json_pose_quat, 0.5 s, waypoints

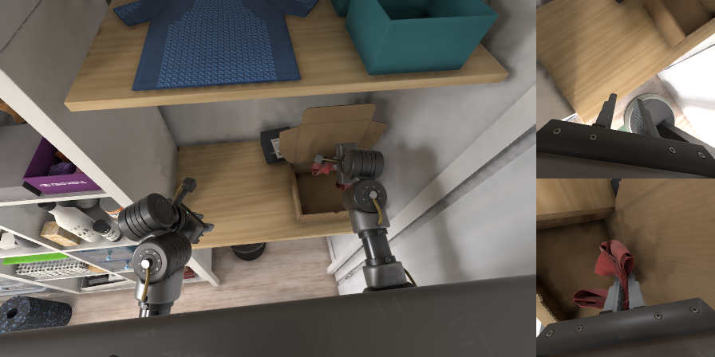R 583 -270 169, 60 -4 -80, 80 0 60, 10. L 414 135 188, 29 -31 -91, -73 -69 0, 32. Base. Head -6 57. Camera 141 -7 823, 53 -5 -85, -10 -99 0
{"right": {"position": [0.583, -0.270, 0.169], "rotation": [0.235, 0.676, 0.665, 0.211], "gripper": 0.010}, "left": {"position": [0.414, 0.135, 0.188], "rotation": [0.087, 0.897, -0.386, 0.197], "gripper": 0.032}, "base": [0.000, 0.000, 0.000], "head": [-0.100, 1.000]}

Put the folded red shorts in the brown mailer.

{"right": {"position": [0.606, -0.282, 0.117], "rotation": [0.239, 0.681, 0.664, 0.196], "gripper": 0.006}, "left": {"position": [0.413, 0.135, 0.189]}, "head": [-0.103, 1.001]}
